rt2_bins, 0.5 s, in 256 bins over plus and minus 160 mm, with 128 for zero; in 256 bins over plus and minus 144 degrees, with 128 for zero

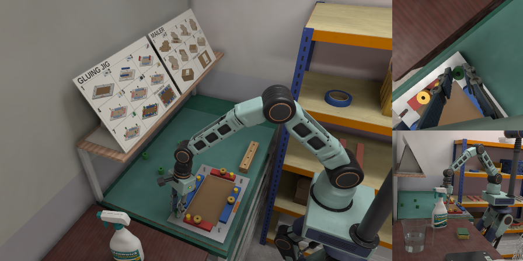R 565 237 69, 9 20 -98, 92 -40 1, 25. Base. Camera 186 829 1010, 34 -71 -62, -91 -41 -3

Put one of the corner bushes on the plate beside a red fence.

0 128 128 128 128 128 128 173 128 128 128
